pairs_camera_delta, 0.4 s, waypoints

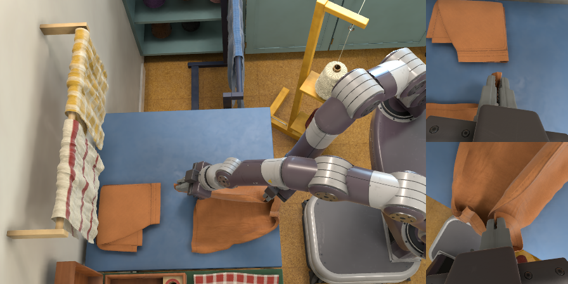R 169 159 1415, -21 45 87, -70 -69 18, 3. L -91 128 1386, -61 21 76, 17 -90 39, 8. Base. Camera 2246, -5 -40 -91

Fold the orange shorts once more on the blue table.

R: position x=+26 y=-29 z=-14 rotation rx=+4.7 ry=-9.2 rz=-2.9 grip=-3 | L: position x=+9 y=-33 z=-31 rotation rx=-0.2 ry=-1.7 rz=-5.3 grip=-3 | base forward=+0 left=+0 turn_left=+0.0
